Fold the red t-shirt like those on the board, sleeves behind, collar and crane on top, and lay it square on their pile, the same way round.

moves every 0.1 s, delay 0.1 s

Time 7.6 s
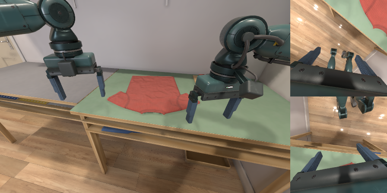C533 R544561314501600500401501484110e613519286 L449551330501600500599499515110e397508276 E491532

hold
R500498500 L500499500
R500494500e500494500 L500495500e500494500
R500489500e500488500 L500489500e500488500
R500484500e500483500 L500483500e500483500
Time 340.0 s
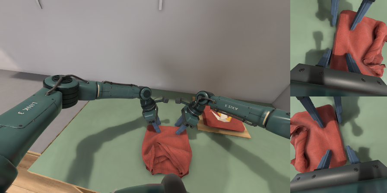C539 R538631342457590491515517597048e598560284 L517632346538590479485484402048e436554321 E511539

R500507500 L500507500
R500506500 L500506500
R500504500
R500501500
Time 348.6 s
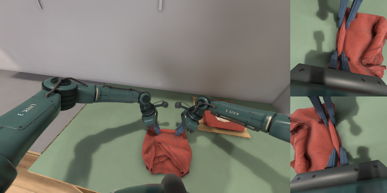C539 R537634338457590492515516598008e601561283 L516635341539590480484485402007e434556321 E511539

hold
R500504499499500500500
hold
R500504499
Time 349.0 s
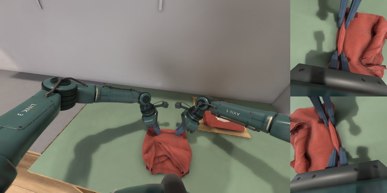C539 R537634338457590492515516597008e600561283 L517635341539590480485485402007e434555321 E511539

L499504499
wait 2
R500500498501500499500 L498499498501500500500e499494501
R500495497503500499500 L498495497502500500500
R499491497504500499500 L499491497503500500500
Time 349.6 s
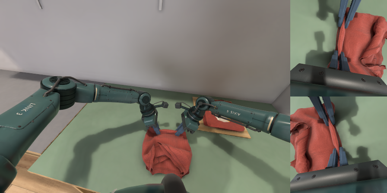C539 R537634337458590494515514598008e602560282 L516634340539590481485486402007e433554320 E511539

R499488498504500499500 L499488497504500500500
R500486498504500500500 L499485498505500500500
R500484498504500500500 L500483497504500499500
R500482498505500499500 L500481497504500499500
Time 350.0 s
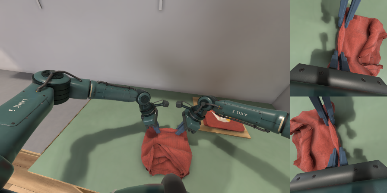C539 R537628336459591499516508598007e606557280 L516628339539591487485493401007e430548321 E511539

R499480498505500499500e509486495 L499480498505500499500
R499479498505500499500e509484495 L499479498506500499500
R499478498506500499500e504491499 L500478498506500499500e494479499
R500477498506500499500e508488494 L500477498506500499500
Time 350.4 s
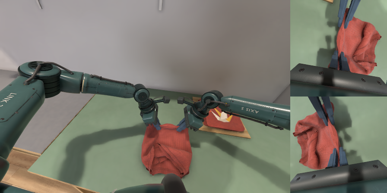C539 R537618335460591507515499599007e609551277 L516618338541591495485501401007e426540320 E511539

R500476499506500499500e508484494 L500476499506500499500
R500475500506500499500e507483495 L500475499506500499500
R500475500506500499500e506486495 L500475500506500499500
R500473502507500499500 L500474501506500499500
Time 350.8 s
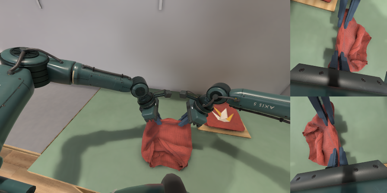C539 R537607334462591515516490598007e612543275 L516607338542591503485511402007e423532319 E511539

R500472503507500499500 L500473503507500499500
R500474504507500499500 L500473504507500499500
R501474505507500499500 L501473505507500499500e497482496
R501474506507500499500 L502474506507500499500e499482496
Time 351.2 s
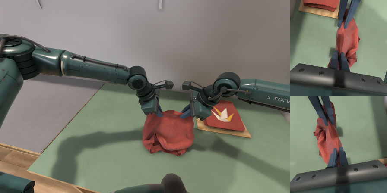C539 R537595336463589525515479597007e614539273 L516595339543589513485521403007e421525317 E511539

R501474508507499499500 L501476508507500499500
R502476509507500499500 L501477509506500499500
R502477511507500499500 L502476512506500499500
R502478512506500499500 L502478513507500499500
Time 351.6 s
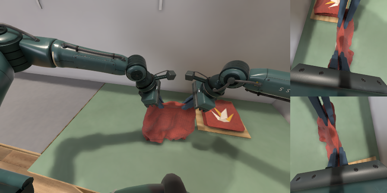C539 R538585340464587534514469594007e615535272 L517585344545587521485530406007e420520315 E511539

R502479514506500498500 L502479514507500499500
R502481516507500498500 L502481516507500499500
R503482517507500499500 L503483517507500499500e503491498
R503484518506500499500 L503485518506500499500
